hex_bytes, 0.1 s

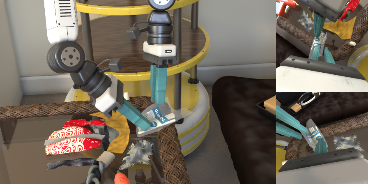R -12 654 962, 67 74 1, 1 0 -100, 0. L 26 618 1025, -6 95 -32, -36 28 89, 20. Camera 681, -2 50 86, 100 4 0

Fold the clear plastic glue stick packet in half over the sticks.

800800800800800800FFF7FD80580580D7FA7FDD17
